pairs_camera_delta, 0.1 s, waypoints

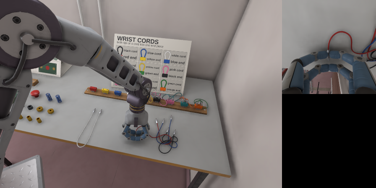R -23 188 699, -5 86 50, 100 7 -1, 2, tips 18 -10 130, 18 9 130, -18 5 130, -18 -5 130. Camera 622, 3 -74 -67

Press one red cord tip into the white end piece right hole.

position x=-33 y=+6 z=-1 rotation rx=-1.2 ry=+25.9 rz=+23.3 grip=-2 thumb thumb_x=+0 thumb_y=+8 thumb_z=-5 index index_x=+0 index_y=-12 index_z=-8 middle middle_x=+0 middle_y=-12 middle_z=-8 ring ring_x=+0 ring_y=+12 ring_z=-7
